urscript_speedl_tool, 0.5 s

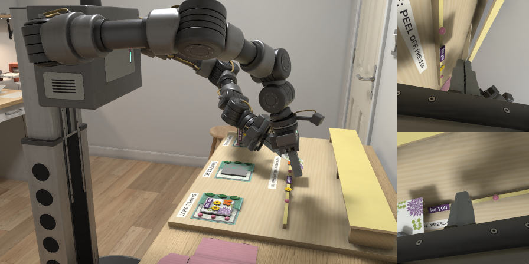R 261 386 880, 31 95 -8, -27 0 -96, 0. L 247 378 1001, 61 41 -68, 45 -88 -13, 1. Base. Camera 474, 0 30 95, 100 0 0

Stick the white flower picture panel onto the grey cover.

speedl(in_tool([-0.124, -0.166, -0.055, 0.01, -0.21, -0.02]), a=5) # right
rq_move(255) # right
speedl(in_tool([-0.056, -0.108, -0.131, 0.00, 0.02, -0.01]), a=5) # left
rq_move(255) # left
set_base([0.000, 0.000, 0.000])
